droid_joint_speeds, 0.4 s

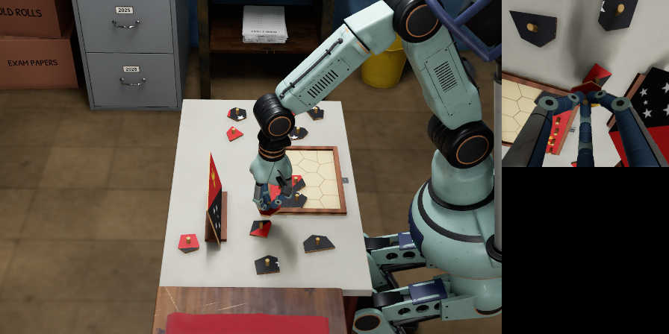R joints -15 8 111 -5 47 28, 431 106 68, 1 1 -100, 98 -18 1, 4, tips 0 -10 146, 9 5 146, -9 5 146. Torso joints 22. Base. Camera 486 1253 1178, -1 -75 -66, -100 0 1

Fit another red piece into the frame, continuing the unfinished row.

[0.42, -0.21, 0.32, 0.13, -0.10, 0.19, 1.00, 0.000, 0.000, 0.000, 0.000, 0.000, 0.000, 0.000, 0.000, 0.000, 0.000, 0.000, 0.000, 0.000]
